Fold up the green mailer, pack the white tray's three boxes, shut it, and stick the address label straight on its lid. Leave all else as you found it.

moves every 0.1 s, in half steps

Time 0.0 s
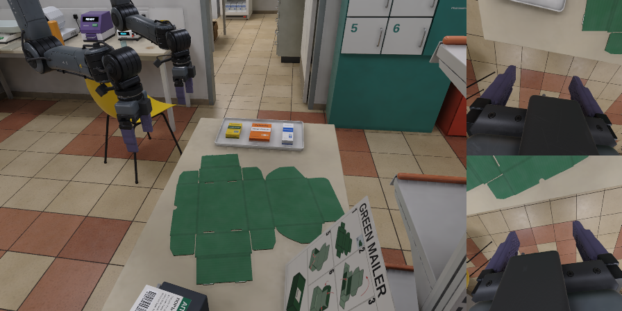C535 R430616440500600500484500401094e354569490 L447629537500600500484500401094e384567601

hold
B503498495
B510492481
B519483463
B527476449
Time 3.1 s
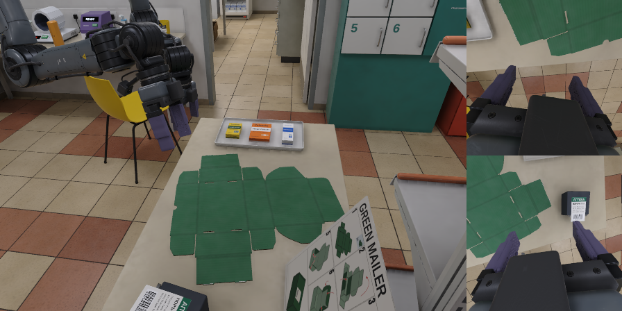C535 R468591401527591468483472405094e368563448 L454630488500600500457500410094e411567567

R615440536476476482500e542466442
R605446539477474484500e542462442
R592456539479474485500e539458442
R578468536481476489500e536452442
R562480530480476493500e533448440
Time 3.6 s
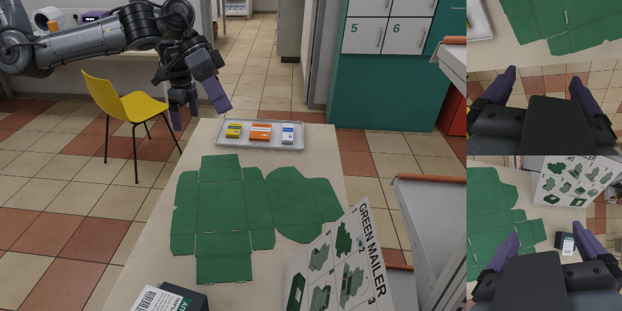C535 R494579411546578458500453412094e380552431 L454629488500600500457500410094e411567567

R546494518481478496500e528444441
R529508504483480500500e524442443
R516518492484480506500e520438445
R508526486486474509500e519436450
R506532492487462515500e519436457
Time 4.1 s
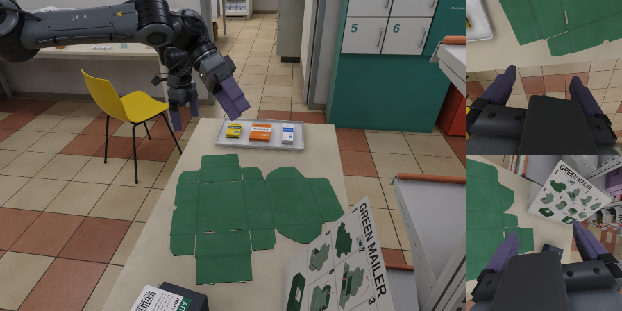C535 R500583410552573457522440423094e386535415 L454630488500600500457500410094e411567567

R506538505486448522500e520438465
R501540513487436528500e521440471
R487542508488434531500e517440473
R472540495491438533500e515442476
R458536480493446534500e511444478
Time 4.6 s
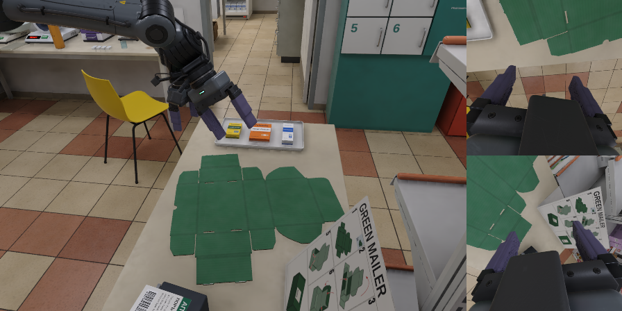C535 R496594410549584478574447458094e391518407 L454630488500600500457500410094e411567567

R447532467495452534500e510444480
R437526457499458532500e507444480
R435516451501466530500e500448483
R433508449502472528500e501454486
R433502449503476527500e499458487
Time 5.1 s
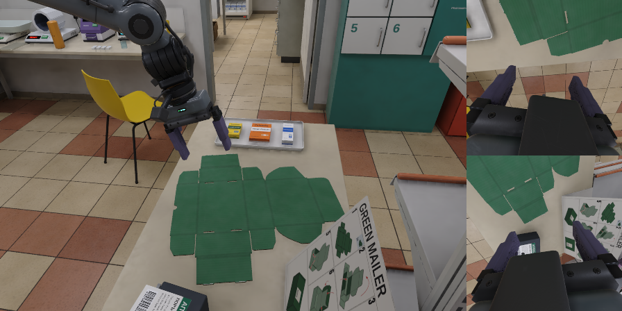C535 R479600398528596492595471488094e391504401 L454630488500600500457500410094e411567567

R436496449504480522500e497462488
R442492454505486521500e496466492
R448490460504490518500e497470493
R455490467505492513500e497472493
R462490470503494512500
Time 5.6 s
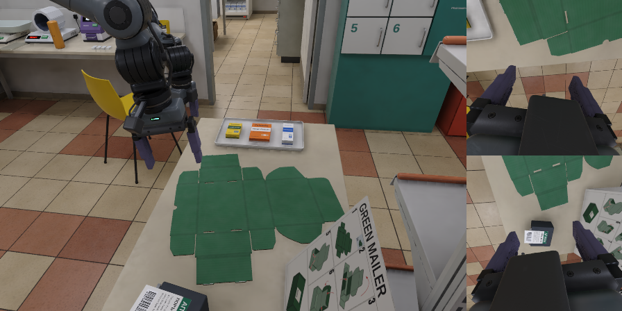C535 R463597386513599499599487499094e390495399 L454629488500600500457500410094e411567567

R470490476503494510500
R481494486504496505500
R489498492
R497498498499500502500
hold
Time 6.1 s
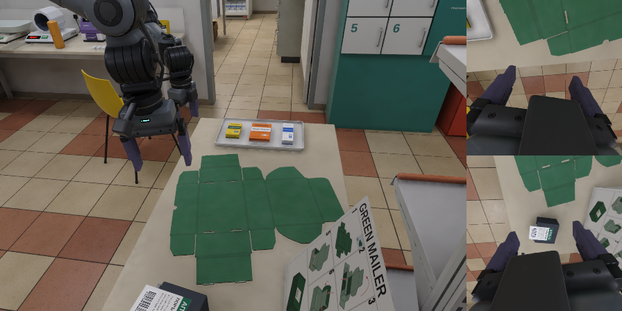C535 R460596384509600500600491501094e389493398 L454629488500600500457500410094e411567567

hold
hold
L501498498
L507492490498502496500
L513480475494506491500
L522466459489512487500
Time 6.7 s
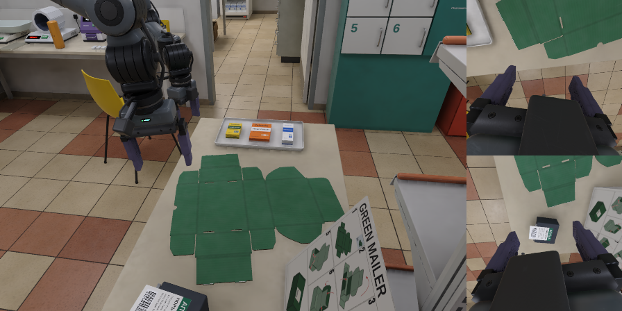C535 R460596384509600500600491501094e389493398 L456626484505600497454499411094e413567567

L528450441486516482500
L531434426482520477500
L527420414477526474500e552486486
L518408407475532472500e562482483
R500500500 L507400404475536470500e564476482
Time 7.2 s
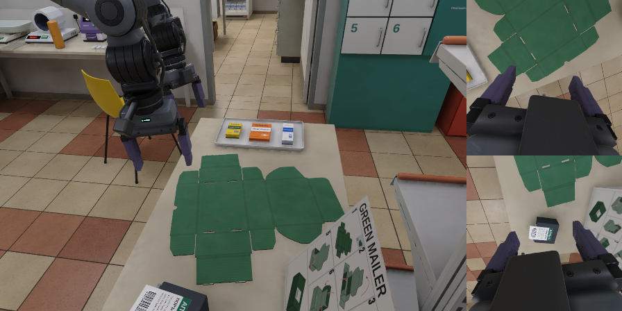C535 R460596384509600500600491501094e389493398 L462605461524593474433496426094e425564563

L492394405475542470500e567472482
L473394414477546471500e571464480
L455402426478552472500e576458480
L442416444484556474500e577450482
L433434469493556475500e576444480
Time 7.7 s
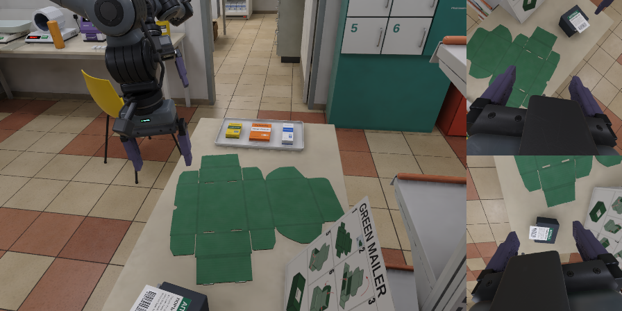C535 R460596384509600500600491501094e389493398 L451579441528578444407508465094e445553557

L431458493501554478500e573436481
L431484507507550487500e570430479
L432506513510538500500e562426476
L438526522513528509500e555422475
L450540538519520514500e551420477
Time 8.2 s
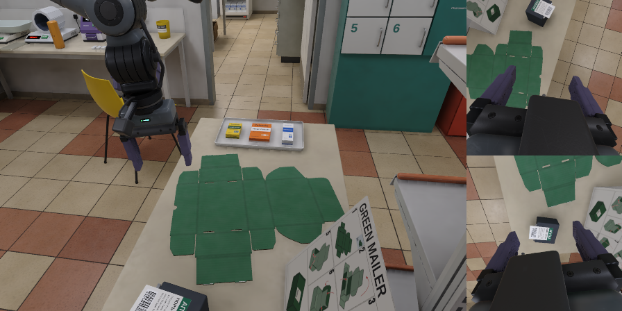C535 R460596384509600500600491501094e389493398 L433579445509581442401513503094e464533551

L474548557525512513500e547416479
L496552571532506511500e542418483
L515550582536500508500e534420487
L530544588535494506500e527422490
L543538590535490503500e523426492
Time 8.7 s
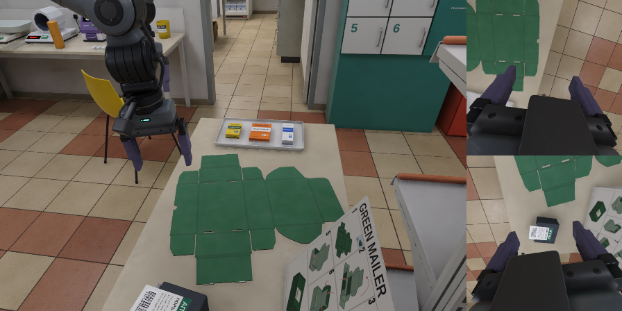C535 R460596384509600500600491501094e389493398 L436592466503595469400505506094e474511547

L550530588534486500500e519432494
L552518582533484499500e515438496
L551510573528482498500e511446498
L546506563524484498500e507456497
L537502551520486497500e506462499
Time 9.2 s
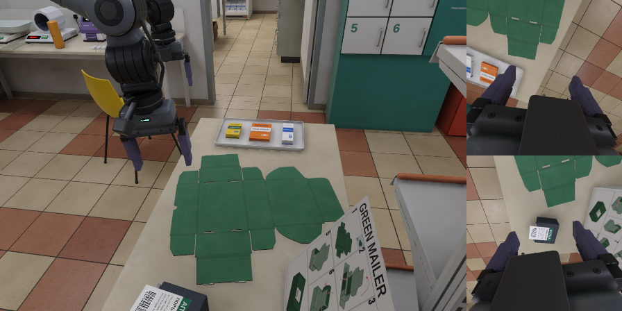C535 R460596384509600500600491501094e389493398 L449596487507600495401507492094e478496547

L528500537512490497500e503476500
L516500522507494497500e501482498
L509500509e500492497
hold
L500500500502500501500
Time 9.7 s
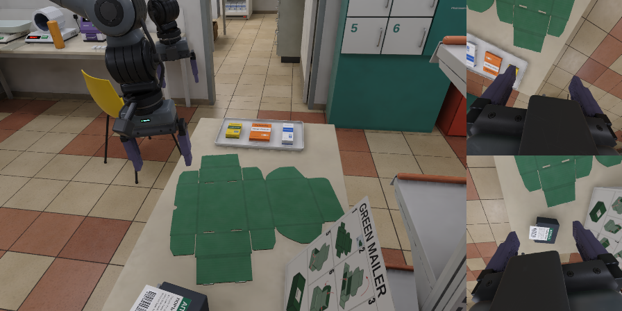C535 R460596384509600500600491501094e389493398 L453596491509600500401509488094e478492547

hold
hold
R500504500 L499502502
R500510500e503504502 L499510502e502512501
R500518500e502514501 L500520500e500520500
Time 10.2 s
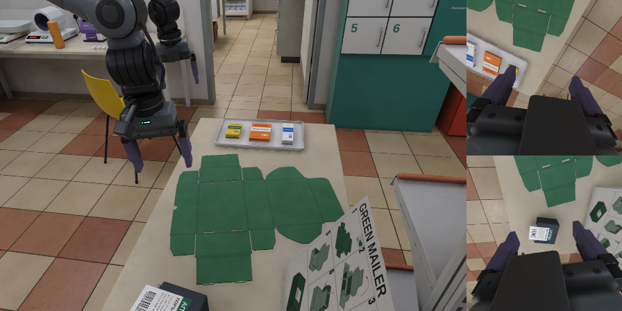C535 R460597384509600500600491501094e389493398 L453598491508600501401508488094e478493546

R500528500e500526500 L500528500e500528500
R500536500e500536500 L500534500e500536500
R499542502e502540501 L500542500e500542500
R500544500e502538501 L500544500e498540499
R500546500e502542501 L500546500e500542497
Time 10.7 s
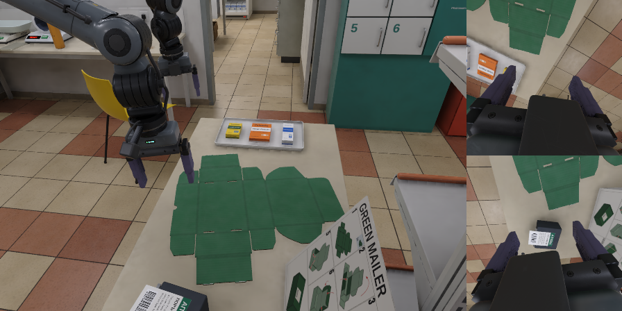C535 R460609384509600500600491501094e390503398 L453609491508600501401508488094e478503546

R500544500e500544500 L500544500e500544500
R500540500e500542500 L500540500e500542500
R500536500e500538500 L500536500e500536500
R500534500e500534500 L500534500e500534500
R500536500e500534500 L500536500e500536500
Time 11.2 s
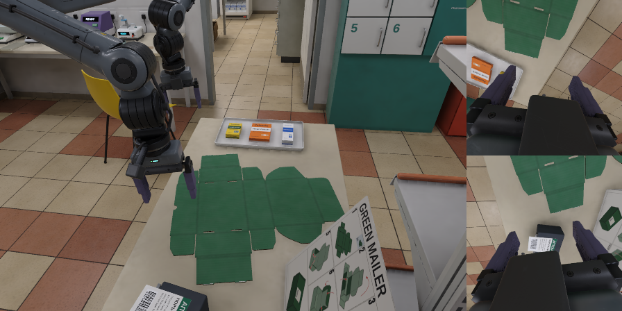C535 R460619384509600500600491501094e390514398 L453619491508600501401508489094e478514546

R500536500e498536499 L500536500e500536500
R500538500e498540499 L500538500e500540500
R500542500e500542500 L500542500e500542500
R500542500e500542500 L500542500e500542500
R500542500e500542500 L500540500e500542500
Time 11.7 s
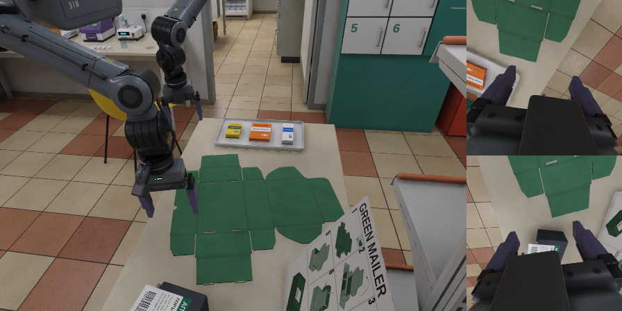C535 R460631384509600500600491501094e390525398 L453631491508600501401508489094e478525546

R500542500e500542500 L500542500e500542500
R500540500e500540500 L500540500e500540500
R500540500e500540500 L500540500e500540500
R500540500e500542500 L500542500e500540500
R500538500e500538500 L500540500e500538500
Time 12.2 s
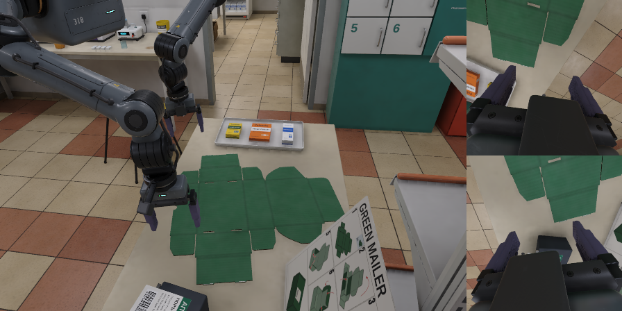C535 R460642384509600500600491501094e390537398 L453642491508600501401508489094e478536546

R500538500e500538500 L500536500e500538500
R500538500e500538500 L500536500e500538500
R500538500e500536500 L500538500e500538500
R500538500e500538500 L500538500e500538500
R500536500e498540499 L500538500e500538500
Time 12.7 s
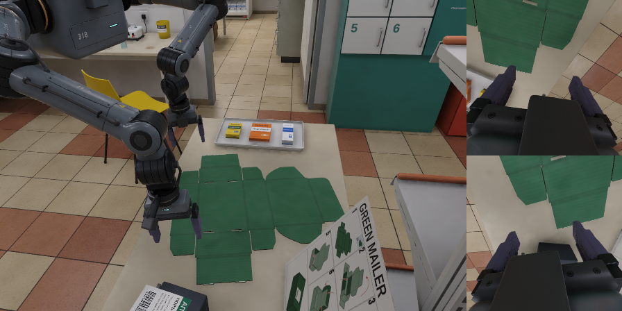C535 R460653384509600500600491501094e390547398 L453653491508600501401508489094e478547546

R500538500e500540500 L500538500e500538500
R500538500e500536500 L500536500e500538500
R500534500e498536499 L500534500e500536500
R500528500e497534498 L500530500e502532501
R500520500e497524498 L500520500e502524501
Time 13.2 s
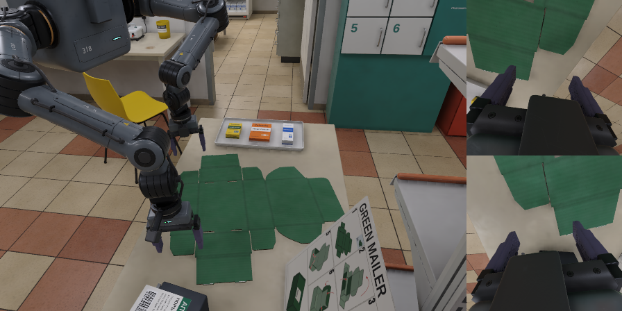C535 R460662384509600500600491501094e390557398 L453662491508600501401508489094e478557546

R500512500 L500512500
hold
hold
hold
hold
hold
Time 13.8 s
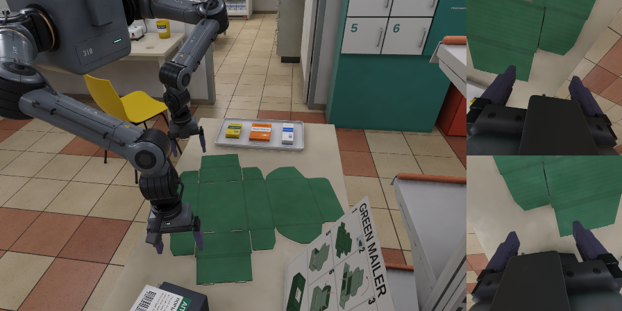C535 R460663384509600500600491501094e389559398 L453663491508600501401508489094e478559546

R499514502500500500460 L501514498500500500460
R500528503500500500460 L500528497500500500460
R499536504500500500460 L498534499500500500460
R499534504 L501534498
R500532503 L501534496498500499460
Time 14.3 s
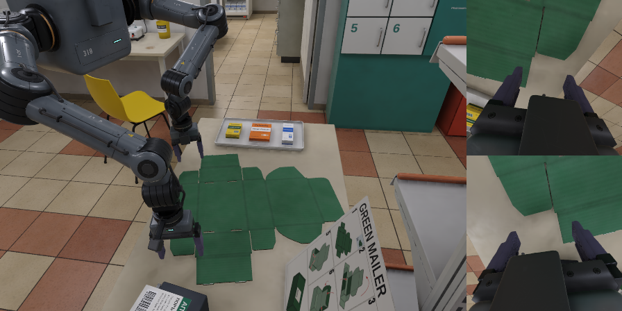C535 R460669385509600500600491501084e391563399 L453669491508600501401508488065e477563545

R500534503500500500460 L501534496498500499460
R499534504500500500460 L500532497500500500473
R499532504500500500469 L500532497
R499524504 L501524496
R500516507 L500516493
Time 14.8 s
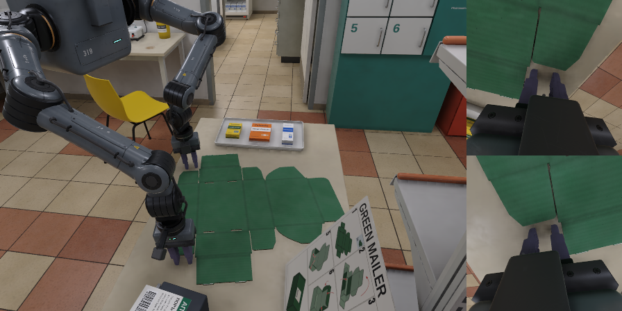C535 R460678386509600500600491501024e393568402 L453678489509600500401509488024e475569544

R499508512 L501508488
R499504514 L501504486
R498504513
R493504510503502500500 L500504497
R482504514503504500500 L497504500498502499500
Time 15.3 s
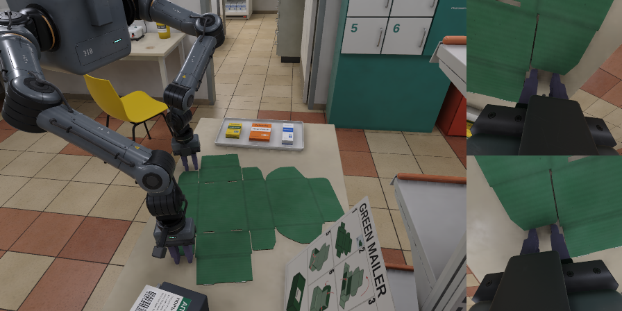C535 R459678387509600500600491501024e392568401 L453678488508600501401508489024e474569542

R467504518503506500500 L493504507498506499500e501492498
R450504528504510501500 L488504516498510499500e503492502
R438504534503514502500 L484504523498514499500
R433504538504514501500 L484504523498514499500
R433504538504514501500 L485504524500514500500
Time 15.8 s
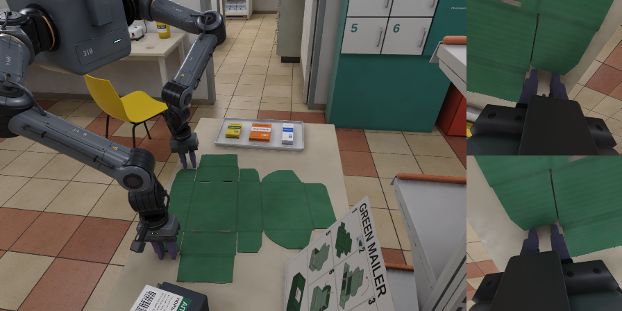C535 R447678391509600498599491491024e379567394 L451678492509600500400509499024e476568544

R433504538504516501500 L484504523500516500500
R435504539504516501500e448492483 L485504521500516500500
R435504539504514501500 L486504519500514500500
R435504542504514501500 L485504521499514502500
R435506542504514501500 L483504520497516500500
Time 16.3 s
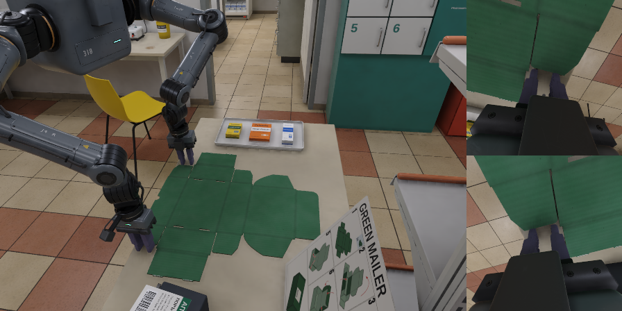C535 R429678398509600497597490477024e364565390 L448678497509600499401509513024e477567547

R438504542504514501500 L484504518498516499500
R448504539504512501500 L487504515500512500500
R465504529504508501500 L490504510500508500500
R482502522504506501500
R491502516 L495504504
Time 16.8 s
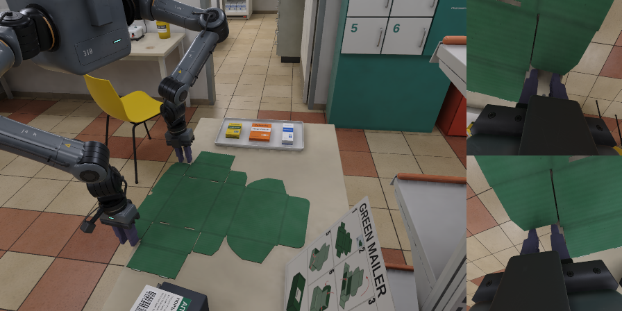C535 R418679403508600496594491467024e355565389 L446678500509600498403509522024e478566548

R495498506 L497502510
R497496498 L500498517
R497496493 L502498514
hold
hold
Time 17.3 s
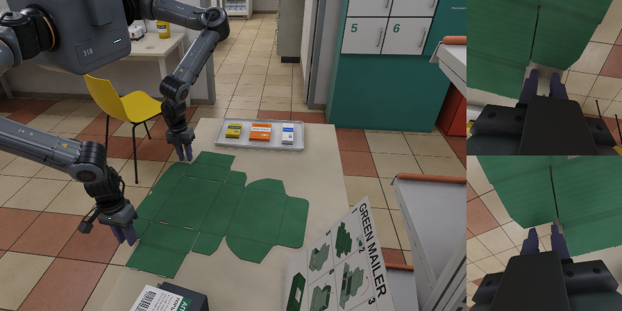C535 R417678403508600498594492467024e353565389 L446678502509600497403509522024e479566550

L499500502
R500502500502498501500 L499500502500502503500
R500502497501488508500 L502500501505512511500
R498500496504482515500 L504500498507520517500
R502502501503486512500 L504502495503516512500
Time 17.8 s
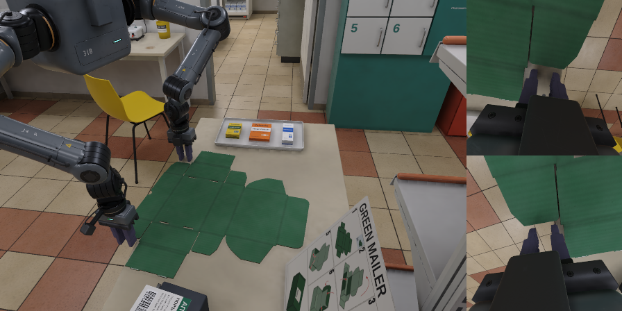C535 R417678402502600500597498474024e357565389 L446678502502600500405502530024e480565551

R503508507 L497506490
R501508513 L492508487e493500483
R501502513500500497500e503496500 L493504485
R502500514498500486500 L497502490
R503498512494500474500
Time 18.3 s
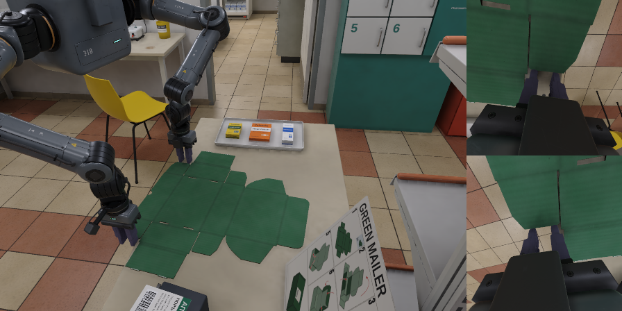C535 R417679403504600498597495476024e357564389 L445679500500600501406500533024e479565549

R502496514493498468500
R503494512495500467500
R502494514498508469500
R502492514503512475500
R508488516517502483500
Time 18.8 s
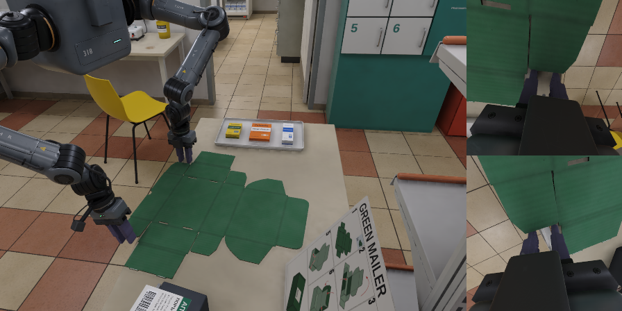C535 R417678404529595490591469471025e341564389 L445679500500600501405500533024e479565549

R513484519531492488500 L497502490
R515480523536486491500
R513480529536486491500 L497502490
R513480537532486493500
R513482544527486497500 L497502493
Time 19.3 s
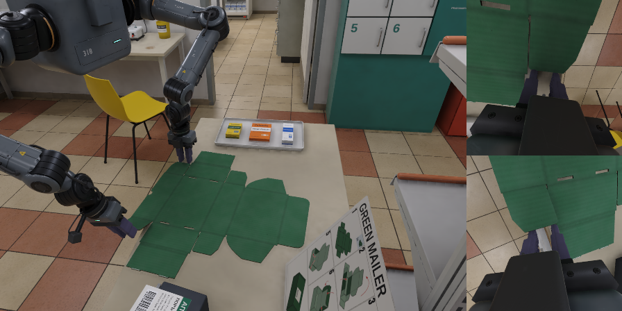C535 R419672406537591519591470470025e335561389 L445679500500600502405500532024e478565548

R518482554523488499500
R519484566519490501500 L498502496
R515490575514492505500
R510500579509494511500
R511516584506496516500e558510495
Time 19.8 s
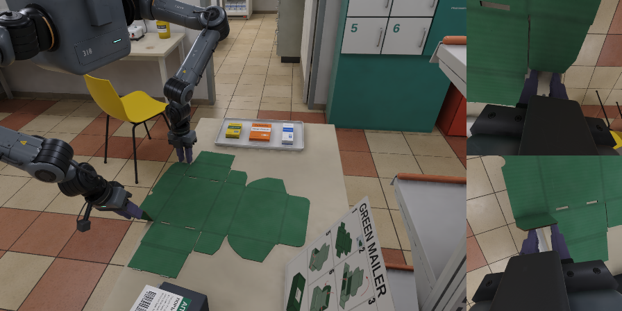C535 R422663417535588533592474472025e336560389 L446679500500600501405500532024e479565549

R512532583505498521500
R516536573505500521500
R515526555505500521500
R510528541506500522500
R508530530505500521500
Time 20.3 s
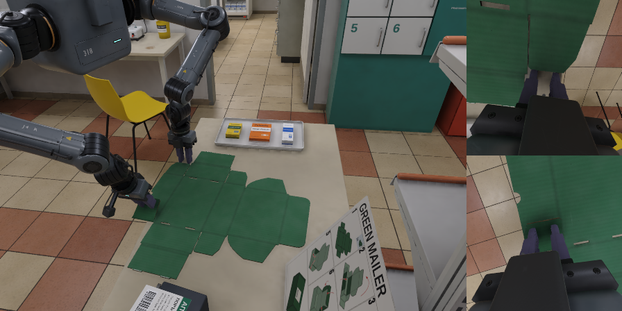C535 R426672435517591538596494472024e356566389 L445679500500600500405500533024e479565549

R504524515503500512500
R500518507
R496516502
R494518501
hold
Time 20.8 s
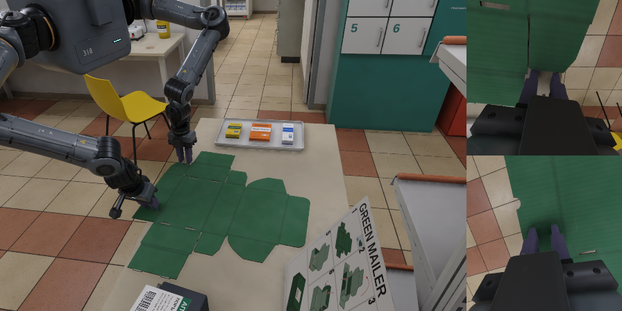C535 R427675437513591540596499472024e361568390 L445679500500600500406500533024e479565549

R493518503499500502500
hold
hold
L496502492500498500500
L495502487500496497500
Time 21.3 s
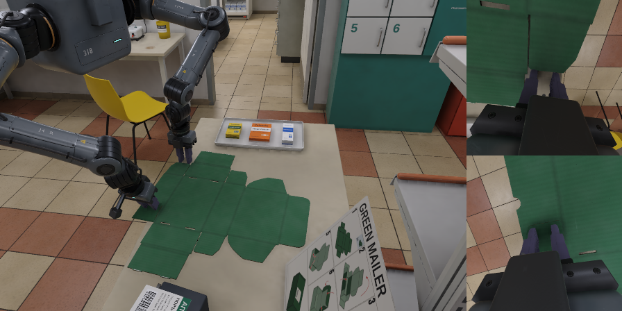C535 R427675437512591539596499472024e361568390 L445679500500600501405500532024e478565548

L496500485495498487500
L496498485490500476500
R493518503 L496496485488500469500
L496496485486498468500
L494498484485492472500
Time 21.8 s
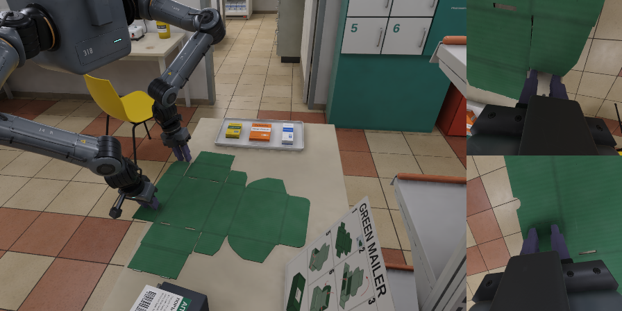C535 R427675437512591539596499472024e361568390 L445677500525597495408525529024e475565541

L494498484484486481500
L497494483476494495500
L500488480467508508500e532482555
L499482477465512512500e543486580
L495478472465512512500e542506599
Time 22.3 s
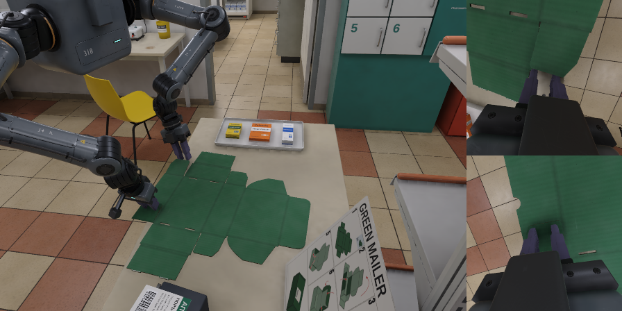C535 R427675436512591539596499471024e360568390 L446675498524593473408530524024e479565549

L492476467467512511500e532506589
L492478463473510510500e519504566
L492478457481510509500e511512547
L489476460489508509500
L485476460495504511500
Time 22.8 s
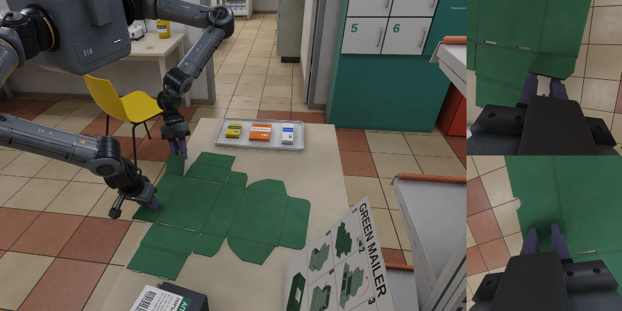C535 R427675436512591539596499471024e361568390 L443668487512589456407526526024e484567564

L480480456499502512500
L477492449501502513500
L479506443502500514500e485508455
L481518444506500516500
L483526448506500519500
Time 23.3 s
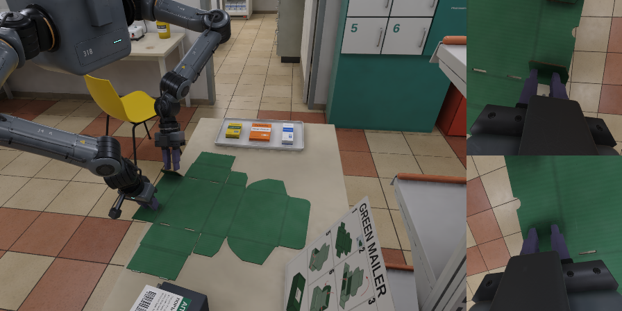C535 R427675436512591539596499471024e361568390 L438669472500591458405512527024e480569554

L486532461505500521500
L491534474505500521500
L495526489502500514500
R495514504500498500500 L497512500500500503500
R496490492499496494500e488488496 L504480522499500492500
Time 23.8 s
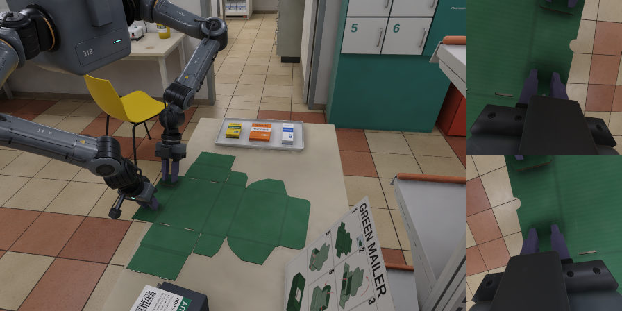C535 R427675436513591539596499472024e360568390 L436674467490591461404501528024e477575551

R499462474497496488500e467472491 L510452544497500488500
R497440446 L518444567497500490500e531452557
R489440423498498496500 L528454584501500496500e531454574
R490456411494498501500 L550468588510500500500e526450573
R499474406487498505500 L572484581518500498500
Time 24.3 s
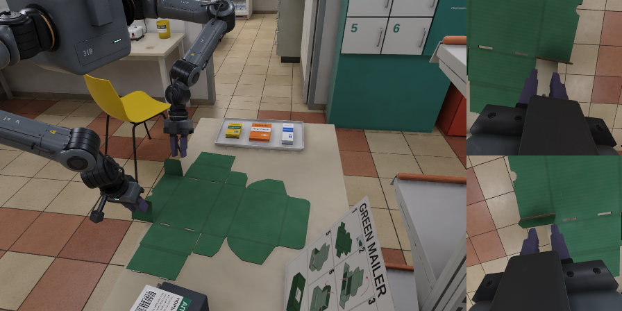C535 R424662418516592535596493474024e350560388 L446662488495593463404506528024e485562566

R525494407483498507500 L594504558522502496500
R549512415483498507500 L608524535524502498500
R568524423483500507500 L615532518524502498500e499488484
R577528434481500509500 L614532506522502496500e494494464
R584530445481498509500 L613532490522500496500e488502442
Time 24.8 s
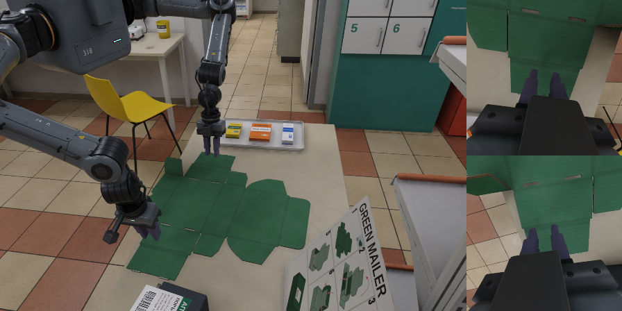C535 R440666396509598519597496476024e367560390 L475669494498599484405503530024e485557567

R590530454483498507500 L610532481521500498500e481510420
R587528464483500507500 L604528476521502498500
R586524473484500506500 L598526477520502497500
R578524480484498506500 L567518482512500497500
R568522485487498505500e597522574 L526506491
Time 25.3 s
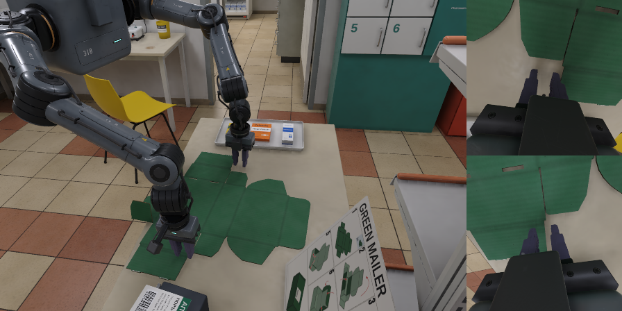C535 R462673387502600506597499477024e397566404 L499675488499600500405499531024e478563546

R563522488489500505500e592530588
R550514489490500503500 L500502503501500498500
R525506496
hold
R500500497
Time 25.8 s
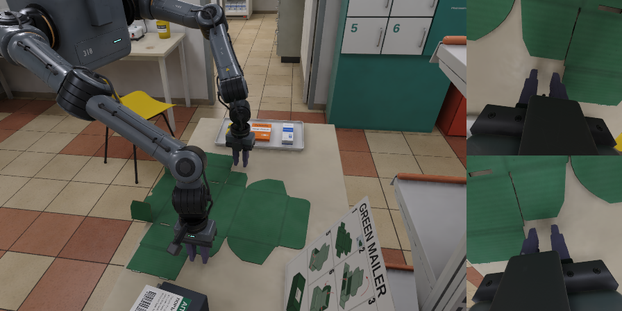C535 R470675385500600501597500478024e412572419 L499675488500600500405500532024e477563545

hold
hold
hold
R498512499498500499500 L500510490
R497522500 L501520481e484528481
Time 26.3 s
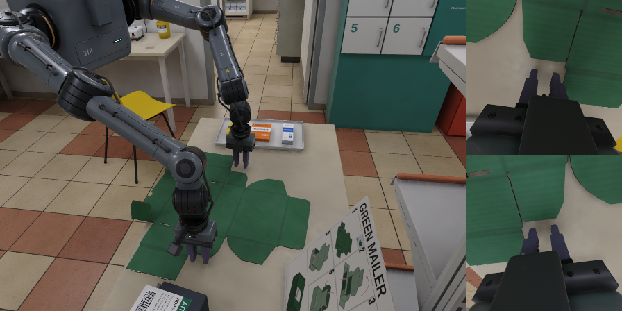C535 R471677385501600500597499478024e412572419 L499676487500600500405500531024e477564544

R498520503499502502500 L497520483e485530487
R501514508 L497514488
R506508516 L499506487
R502506514500500497500 L496502485
R501506513498500486500
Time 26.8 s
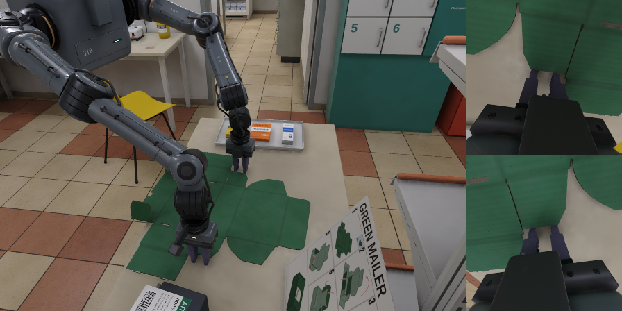C535 R471679386502600498597498476025e412574420 L499679484500600501405500531024e473569540

R502502511494498474500e418480409 L496502492
R503500512492498467500e404490414
R503498512493500465500e409502432
R502500514498508469500
R502500514503514475500
